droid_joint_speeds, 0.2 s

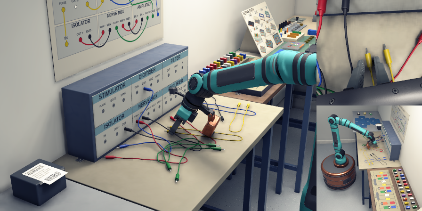R joints 4 -7 120 23 43 135, 656 13 15, 44 23 -87, 46 -89 0, 22. Camera -421 1144 760, 66 -65 -38, -70 -71 -2

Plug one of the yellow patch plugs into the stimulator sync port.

[0.00, 0.00, 0.00, 0.00, 0.00, 0.00, 0.80]
